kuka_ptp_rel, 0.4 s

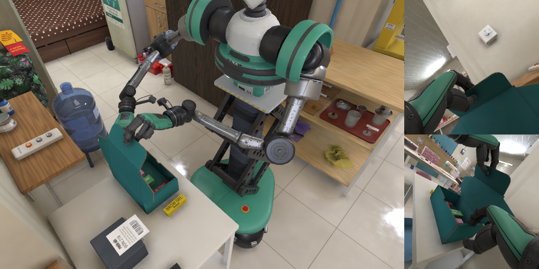R joints 14 56 -30 104 104 -25 -57, 492 -167 76, 34 39 -86, 55 65 51, 37, tips 15 21 124, 24 72 125, 6 73 126, -10 40 66, -21 39 59. L joints 35 15 -63 106 -59 -67 77, 541 -38 241, 89 0 -46, -46 0 -89, 0, tips 16 -44 122, 24 -56 125, 7 -56 126, -10 -40 59, -21 -40 54. Torso joints 295. Base. Camera 755 507 811, -48 -51 -71, -71 70 -2

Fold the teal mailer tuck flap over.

R: PTP_REL {A1 -0.19, A2 0.23, A3 0.06, A4 0.35, A5 -0.03, A6 0.20, A7 0.10}
R: GRIP(34.5)
R: SET_middle({middle_x 1.4, middle_y -0.8, middle_z -1.0})
L: PTP_REL {A1 -0.99, A2 0.90, A3 -3.51, A4 -4.10, A5 -11.54, A6 -0.51, A7 9.91}
L: SET_thumb({thumb_x 0.1, thumb_y 0.9, thumb_z 0.5})
L: SET_index({index_x -0.1, index_y 1.3, index_z -0.4})
L: SET_middle({middle_x -0.2, middle_y 2.0, middle_z -0.5})
L: SET_ring({ring_x -0.9, ring_y -1.6, ring_z -2.1})
L: SET_little({little_x -0.3, little_y -1.3, little_z -2.0})
